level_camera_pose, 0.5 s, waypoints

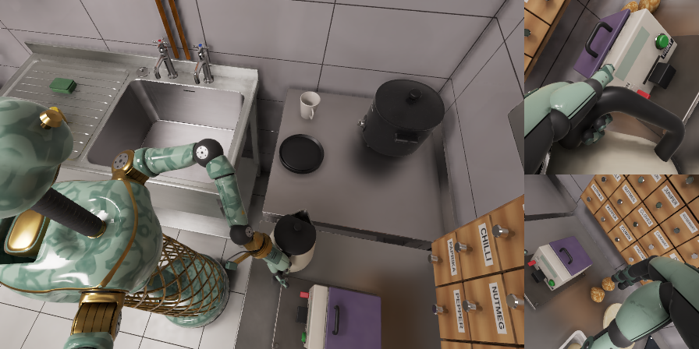R -115 487 -93, 0 100 0, 100 0 3, 81, tips 13 -10 103, 18 89 104, 3 90 105. L 33 822 151, 10 99 6, -89 6 45, 0, tips 54 -82 65, 18 -37 67, 4 -33 64. Camera 959, -2 88 48, 100 2 0
R471622227500600500600500503081t500500500i500500500m500500500 L508706288510599506411506545000t500500500i500500500m500500500

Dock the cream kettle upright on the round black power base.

R472622227500600500600500503081 L510699289523595520413511548000t500501502i500502493m500500492
